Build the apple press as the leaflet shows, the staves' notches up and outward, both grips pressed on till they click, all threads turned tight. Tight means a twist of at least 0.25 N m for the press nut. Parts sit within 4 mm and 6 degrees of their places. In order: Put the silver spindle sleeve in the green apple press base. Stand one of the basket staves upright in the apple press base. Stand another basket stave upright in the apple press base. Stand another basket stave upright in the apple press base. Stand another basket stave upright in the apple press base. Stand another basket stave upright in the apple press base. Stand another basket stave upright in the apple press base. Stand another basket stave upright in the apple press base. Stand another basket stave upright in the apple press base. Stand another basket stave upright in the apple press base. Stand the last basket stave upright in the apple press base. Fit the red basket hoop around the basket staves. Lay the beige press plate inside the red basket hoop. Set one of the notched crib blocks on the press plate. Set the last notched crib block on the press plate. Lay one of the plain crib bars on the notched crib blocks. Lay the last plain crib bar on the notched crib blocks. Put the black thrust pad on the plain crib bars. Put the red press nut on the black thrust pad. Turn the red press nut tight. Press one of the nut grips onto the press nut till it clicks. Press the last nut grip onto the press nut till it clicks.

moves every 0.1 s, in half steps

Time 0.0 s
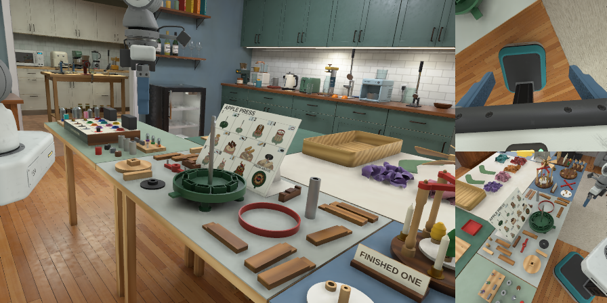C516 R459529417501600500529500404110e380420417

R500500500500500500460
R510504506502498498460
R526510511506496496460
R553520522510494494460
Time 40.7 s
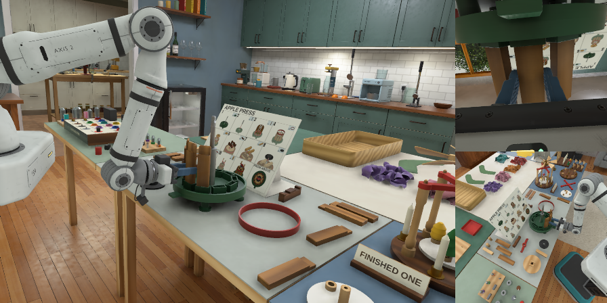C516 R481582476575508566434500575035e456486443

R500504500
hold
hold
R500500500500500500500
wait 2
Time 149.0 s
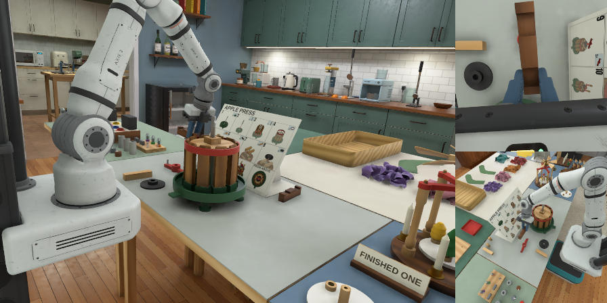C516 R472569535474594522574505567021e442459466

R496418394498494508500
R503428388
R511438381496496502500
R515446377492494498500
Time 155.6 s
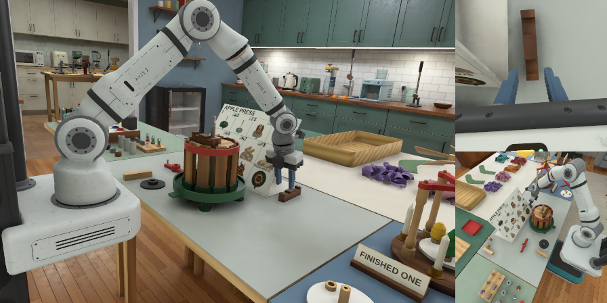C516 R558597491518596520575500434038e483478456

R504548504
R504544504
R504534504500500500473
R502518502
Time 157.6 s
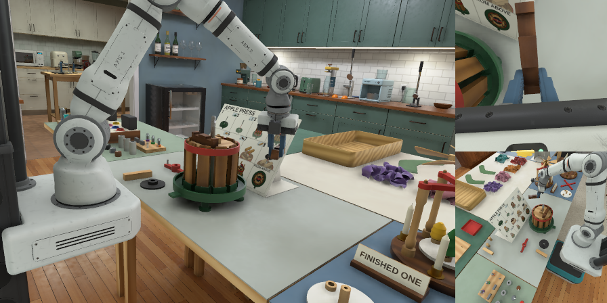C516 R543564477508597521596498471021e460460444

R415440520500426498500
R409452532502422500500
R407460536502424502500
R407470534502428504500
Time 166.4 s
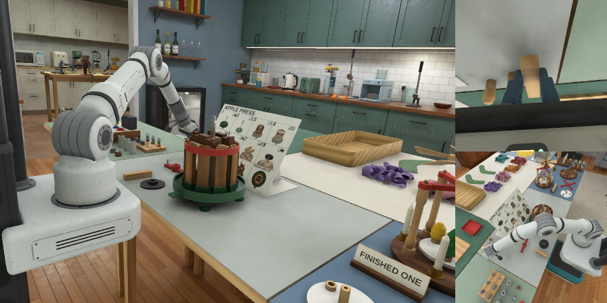C516 R468598620538586533436499577023e432503520

R514392505510516502500
R520378505516522501500
R530374501518528501500
R536374494518532501500
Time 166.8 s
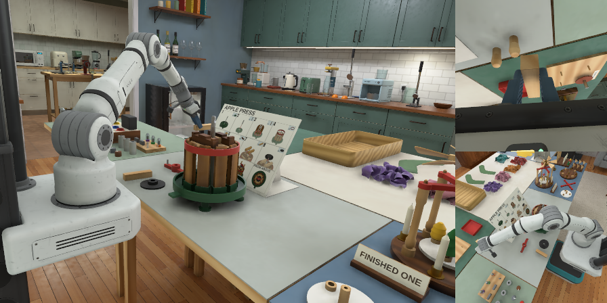C516 R472573621542584535448490585023e432493514

R541380486520538501500
R547384474520542501500
R554392458516546499500
R562402441512548498500
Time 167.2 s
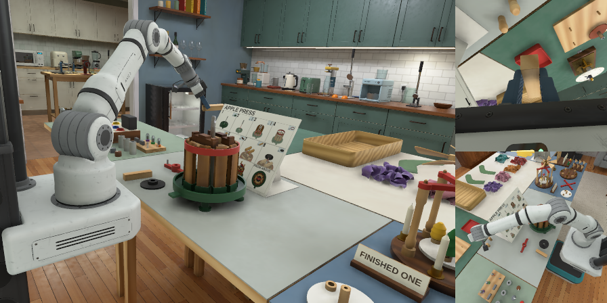C516 R482548615552579532476477594023e433485507

R565418423508550498500
R566432409502552496500
R566450397496554494500
R561466387492554494500
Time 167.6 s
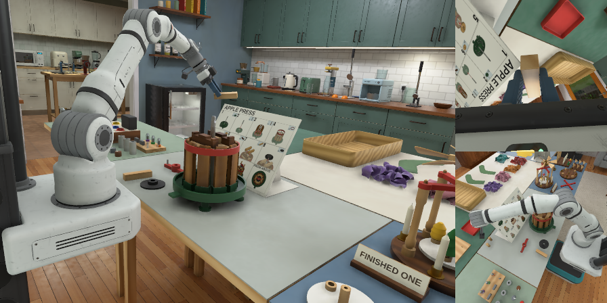C516 R496533597562577513512474596023e435478500

R559478379490552496500
R555486376488552499500
R549494374488552501500
R541500372488554501500
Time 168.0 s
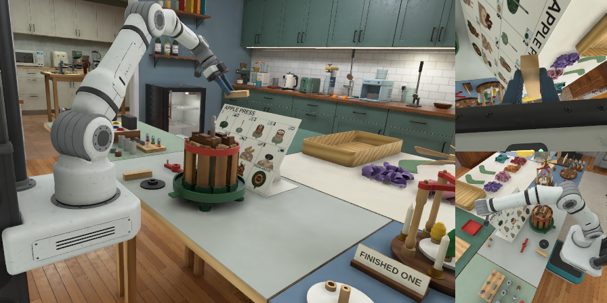C516 R508530571563576483548480586023e440474494

R535506368490554502500
R531510371492554504500
R523514371494556508500
R515520371496558510500
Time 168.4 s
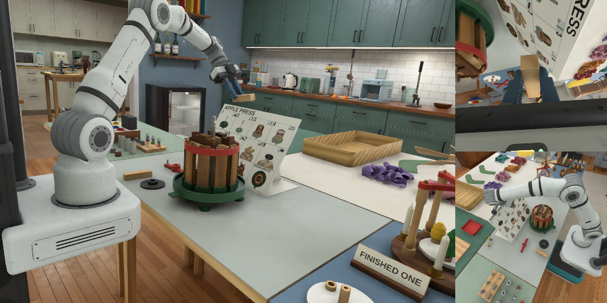C516 R514531546551576459575485565023e445471487

R509524374501562512500
R503526376504564512500
R493528382509568514500
R483530387511572514500
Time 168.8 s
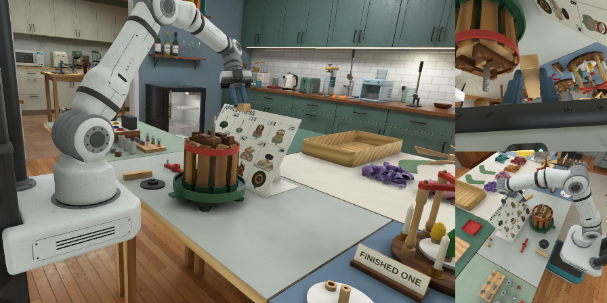C516 R516537517517581444598492518023e451467477

R478528395513576515500
R472528403515578515500
R466524415515582515500
R463522429515582515500
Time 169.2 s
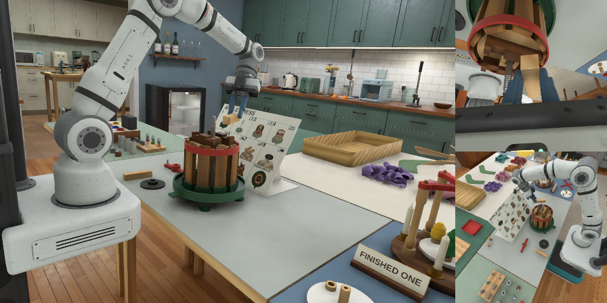C516 R510543496477586455592504460023e456463465

R470520447513572513500
R477520465510558512500
R487524483506536508500
R496528492
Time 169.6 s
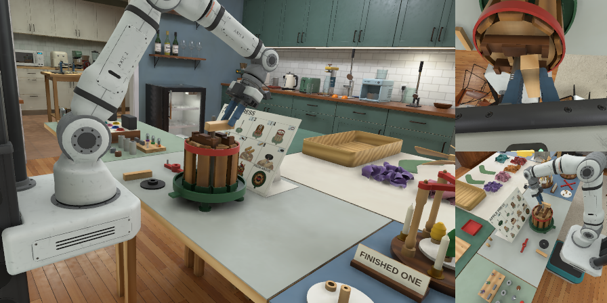C516 R505547487455586477566515426023e458462456

R498520500500502500500
hold
hold
R500500498500500500500
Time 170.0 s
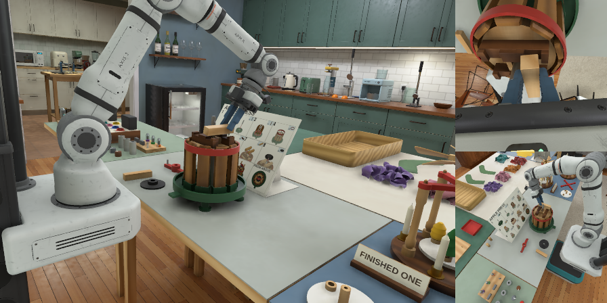C516 R505550487454586478565515426023e458462457

hold
R502502498500502500500
R502506500
R502510500
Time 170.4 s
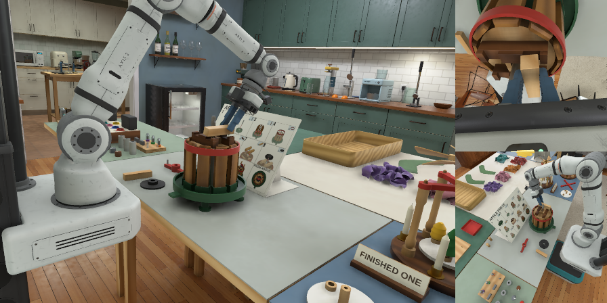C516 R505551487454586478564515425023e459462457

R502510498
hold
R502502496
hold
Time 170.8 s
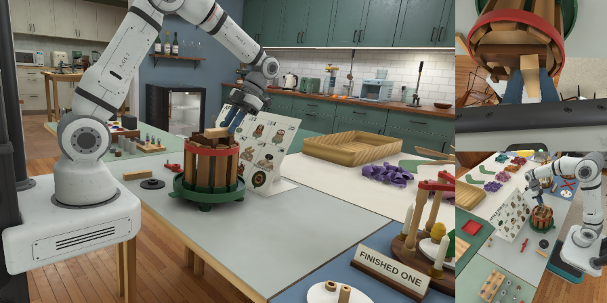C516 R505552486454586478564515425023e459463457

hold
R500498500496500496500
R500500500492500492500
R498500502490500490500
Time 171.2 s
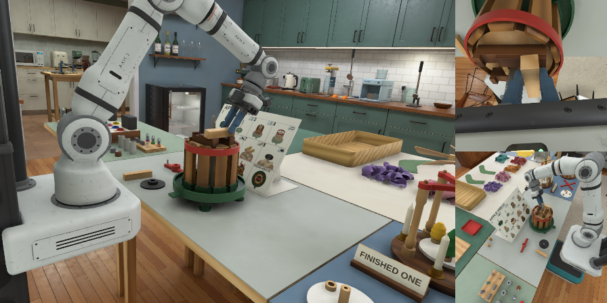C516 R505552486456587476565511424023e459462457

R498502502490500490500
R498502502490500490500
R500504502490500492500
R498506502
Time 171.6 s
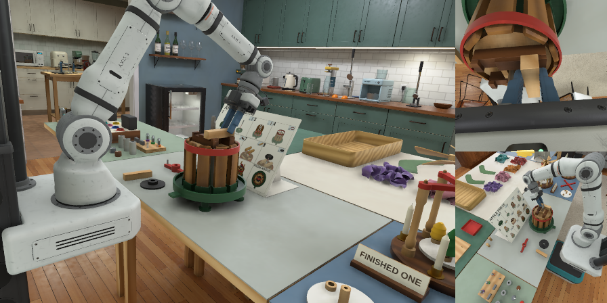C516 R505553487462587470565502424023e457462459

R500508500498500498500
R500506498
hold
hold
R498500500500500500510
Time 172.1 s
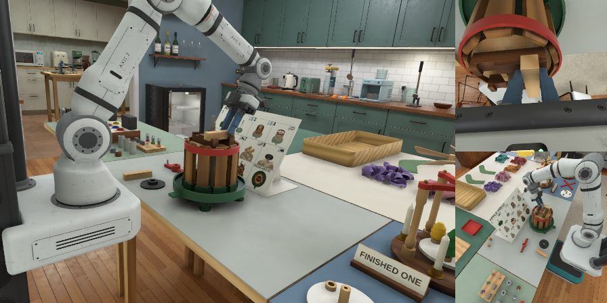C516 R505554487463587468565500424023e457462459

R498500500500500500508
hold
hold
R500490500
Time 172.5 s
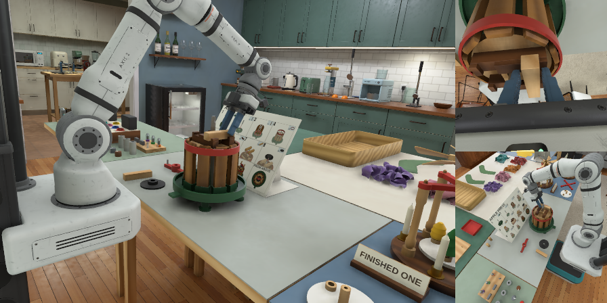C516 R505554487463587468565500424031e457462459

R500472500
R498462508500500496500
R497462522502500490500
R488470549503500482509
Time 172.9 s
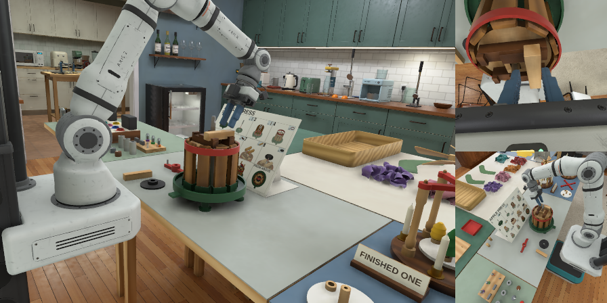C516 R505547489466588468565498424031e454461458

R473482575505502474500
R452498590509502472500
R430514589511502478500
R413528574511502488500
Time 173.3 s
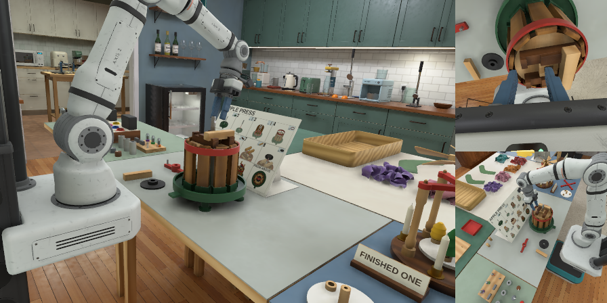C516 R495546506482595474563490423040e444458460

R400540556510502496500
R394550538508502502500
R391556527506502506500
R391560521506504508500
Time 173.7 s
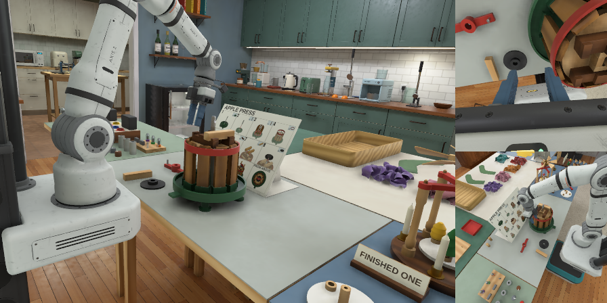C516 R473556516483596479562494422040e437456461

R393564518504504508500
R395566518504502506500
R399570520504502504500
R405572522
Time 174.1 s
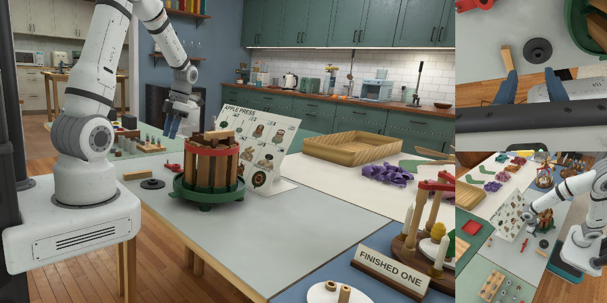C516 R450571521479596482560499420040e432456464

R411576522504502500500
R425576519504502500500
R444570512504502500500
R466560507
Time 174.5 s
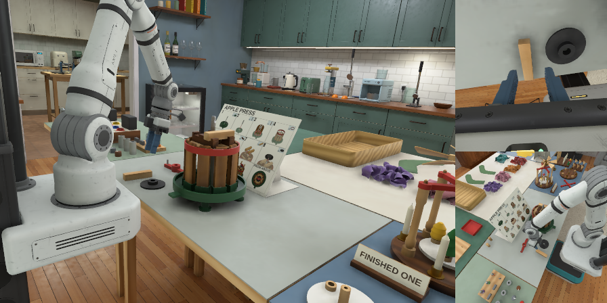C516 R434586525479597485560500420040e429460474

R482544503
R490528498
hold
R500502500
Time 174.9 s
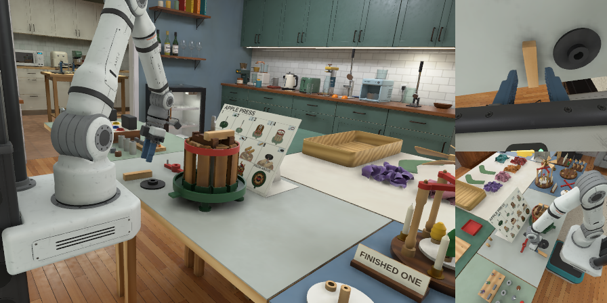C516 R431593525479597485559500420040e429462479

hold
hold
R498516498500500498500
R498534498
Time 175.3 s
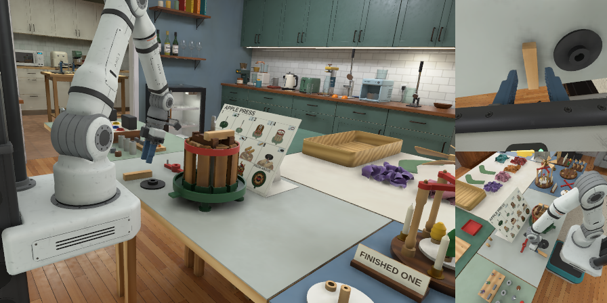C516 R431595525480597485559500419040e430463480

R496546498
R496548496
R494544496
R496534498502500500473
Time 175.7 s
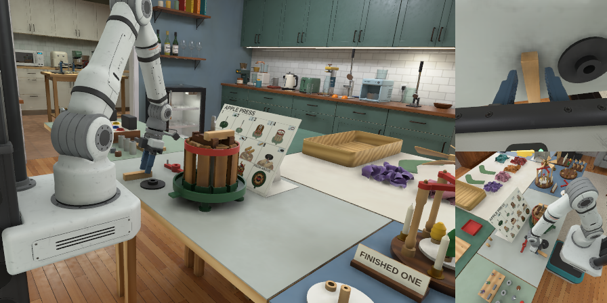C516 R430605524480597485559500420040e431467487

R498520498
hold
hold
hold
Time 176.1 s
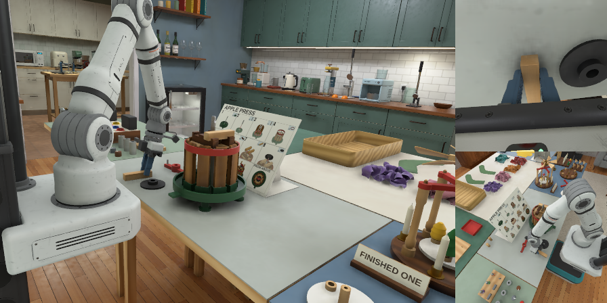C516 R430607524480597486559501419023e431468489

hold
R500496500
R500482500
R502464500
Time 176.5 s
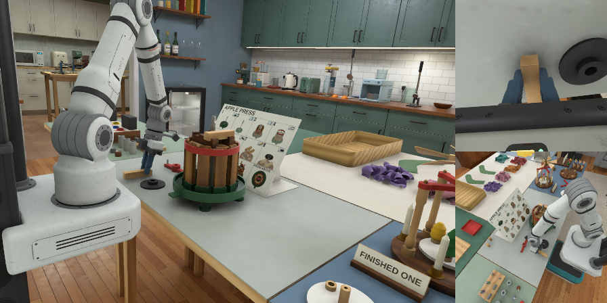C516 R430604524480597486559501419023e431468488

R510442496
R522428491
R543416484498498500500
R565412477496496500500
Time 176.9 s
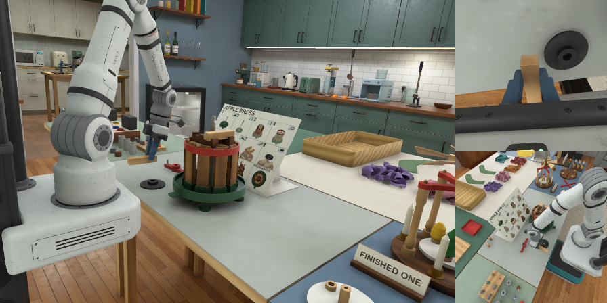C516 R437588522480597485560500420023e430461476

R577412471
R581414469498496498500
R583412469498496496500
R581412471496496496500
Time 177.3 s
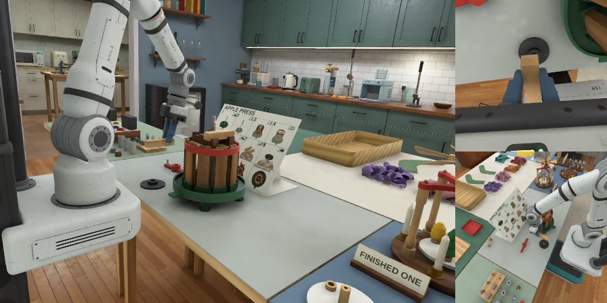C516 R455569515482597484562499421023e431455461

R581412471496496496500
R583416471494498494500
R591422466494498494500
R597434464492496492500
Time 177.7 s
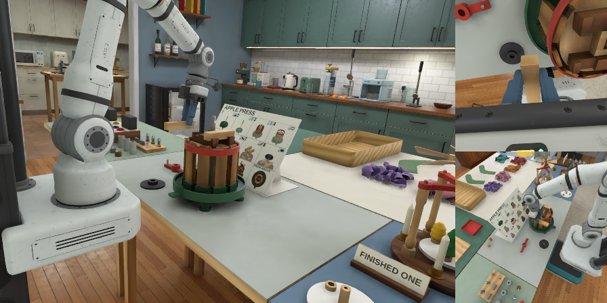C516 R470553509485597481563494423023e432453453

R596452462490496492500
R592470462490498492500
R579490467492498494500
R561506475494498496500
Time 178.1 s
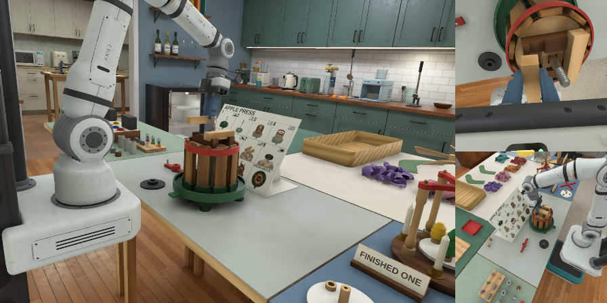C516 R491546500490596474564486424023e437454453

R533520487
R514528495498500498500
R502520500
hold
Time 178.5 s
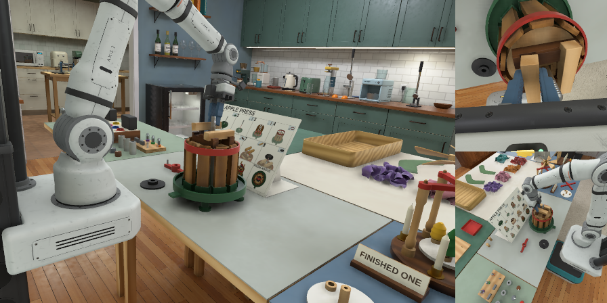C516 R494551499491596472564484425023e440455455

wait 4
R498500500
hold
hold
hold
R500500500
R502504500500498500500
R502508498
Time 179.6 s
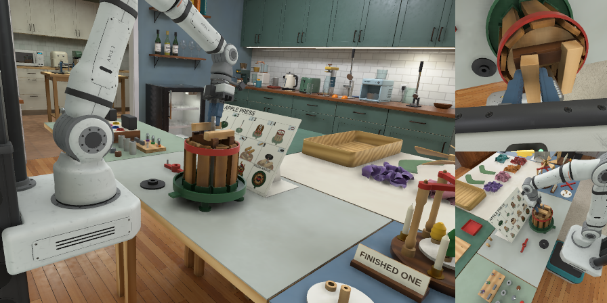C516 R494551499491596472564484425023e440455455

R502510498
R500508500
R498504502
R496500504
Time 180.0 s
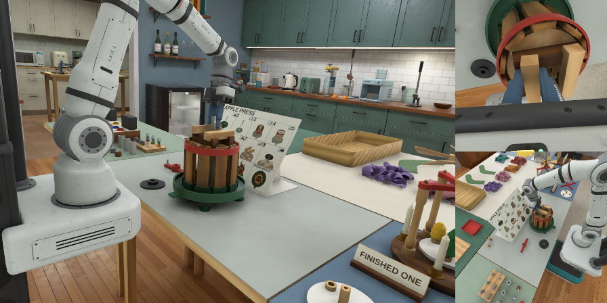C516 R494553499491596472565484425023e441456456

hold
R500500500502500502500
R502500498506500506500
R502500498510500508500
